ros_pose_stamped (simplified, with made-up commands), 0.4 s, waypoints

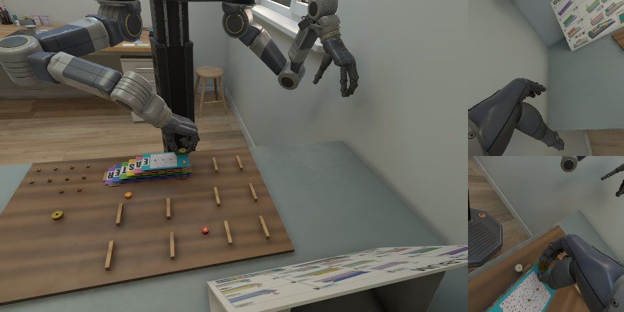R 435 -143 872, 0 0 -100, -15 99 0, 16, tips 15 32 125, 24 62 126, 6 64 126, -10 40 66, -21 39 60. L 495 337 1033, 4 1 -100, -99 -10 -4, 96, tips 15 12 123, 21 -106 124, 4 -106 125, -13 -107 122, -28 -104 102. Base. Camera 1000 -305 1311, -67 41 -62, 47 88 8
right_pose: {position: {x: 0.4347, y: -0.1432, z: 0.8722}, orientation: {x: -0.074, y: 0.997, z: -0.001, w: 0.000}}
right_gripper: {position: 0.0163}
right_thumb: {thumb_x: 0.0149, thumb_y: 0.0316, thumb_z: 0.1247}
right_index: {index_x: 0.0239, index_y: 0.0621, index_z: 0.1256}
right_middle: {middle_x: 0.0064, middle_y: 0.0636, middle_z: 0.1258}
right_ring: {ring_x: -0.0098, ring_y: 0.0399, ring_z: 0.0664}
right_little: {little_x: -0.0210, little_y: 0.0388, little_z: 0.0598}
left_pose: {position: {x: 0.4948, y: 0.3370, z: 1.0325}, orientation: {x: -0.743, y: 0.669, z: -0.011, w: 0.016}}
left_gripper: {position: 0.0960}
left_thumb: {thumb_x: 0.0151, thumb_y: 0.0120, thumb_z: 0.1231}
left_index: {index_x: 0.0211, index_y: -0.1057, index_z: 0.1242}
left_middle: {middle_x: 0.0040, middle_y: -0.1062, middle_z: 0.1253}
left_ring: {ring_x: -0.0125, ring_y: -0.1069, ring_z: 0.1216}
left_little: {little_x: -0.0281, little_y: -0.1044, little_z: 0.1022}
base: {forward: 0.0000, left: 0.0000, turn_left: 0.000}

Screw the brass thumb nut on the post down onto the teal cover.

right_pose: {position: {x: 0.4338, y: -0.1439, z: 0.8718}, orientation: {x: 0.195, y: 0.981, z: -0.004, w: 0.001}}
right_gripper: {position: 0.0002}
right_thumb: {thumb_x: 0.0169, thumb_y: 0.0455, thumb_z: 0.1207}
right_index: {index_x: 0.0228, index_y: 0.0522, index_z: 0.1233}
right_middle: {middle_x: 0.0055, middle_y: 0.0543, middle_z: 0.1226}
right_ring: {ring_x: -0.0098, ring_y: 0.0399, ring_z: 0.0634}
right_little: {little_x: -0.0210, little_y: 0.0388, little_z: 0.0578}
left_pose: {position: {x: 0.4949, y: 0.3368, z: 1.0325}, orientation: {x: -0.743, y: 0.669, z: -0.011, w: 0.016}}
left_thumb: {thumb_x: 0.0150, thumb_y: 0.0120, thumb_z: 0.1231}
base: {forward: 0.0001, left: 0.0002, turn_left: 0.000}
